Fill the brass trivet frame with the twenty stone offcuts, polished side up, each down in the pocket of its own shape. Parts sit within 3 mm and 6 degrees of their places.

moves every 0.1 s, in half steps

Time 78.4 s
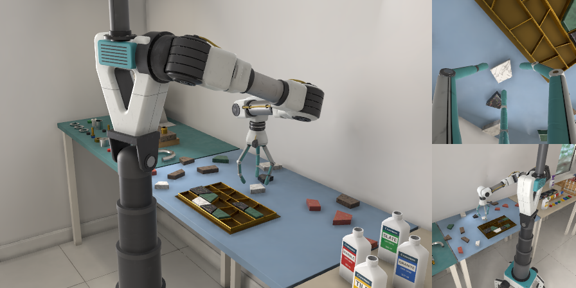C518 R537674674500600500425500566084t500451699i542524700m459524700e562577589

hold
R498504501500502500500
hold
hold
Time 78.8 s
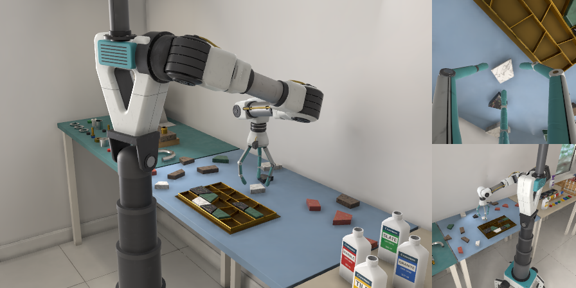C518 R538675674500600500426500567084t500451699i542524700m459524700e562578589

hold
R498506501t500503500i498499500m502499500
R499516502t500505500i496498500m504498500
R501526502t500505500i496498500m504498500
R501528502500502500500t500505500i496498500m504497500
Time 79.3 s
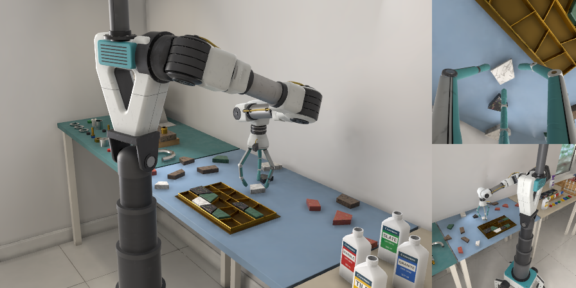C518 R538678674500600500426500567075t500457699i538522700m462522700e561579589

R498524501t500505500i496497500m504497500
R498518501t500505500i496497500m504497500
R498510501t500505500i496497500m505498500
Rt500504500i495498500m505498500
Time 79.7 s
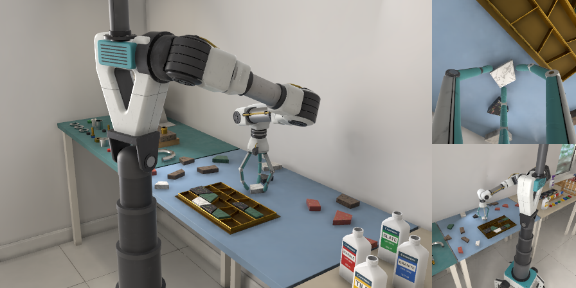C518 R538682674500600500427500568062t500463699i533519700m468519700e560581590

Rt500504500i495498500m505498500
Rt500504501i495498500m505497500
Rt500504501i495497500m505497500
Rt500501500i499499500m501499500
Rt500505498i493496498m507495498
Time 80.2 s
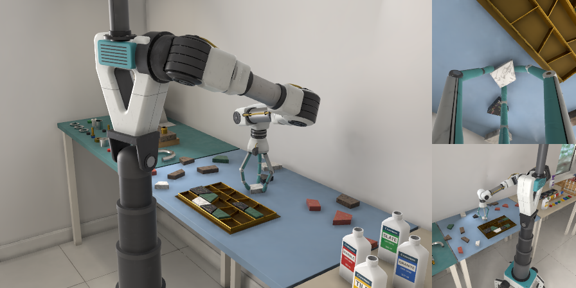C518 R538682674500600500427500568054t500466700i529517700m471517700e560581590

Rt500511497i487492496m514492496
Rt500514496i483490495m518489494
Rm517489495
hold
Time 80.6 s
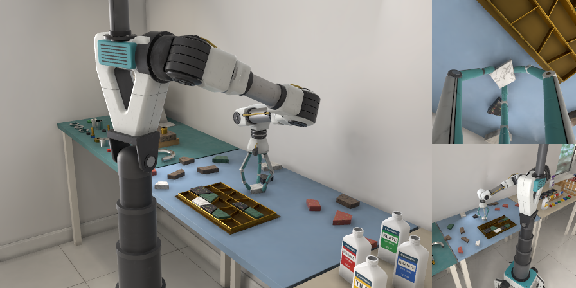C518 R538682674500600500427500568050t500468699i527516699m474517699e560581590

Rm515488495
Ri485492496
hold
R496494499
hold
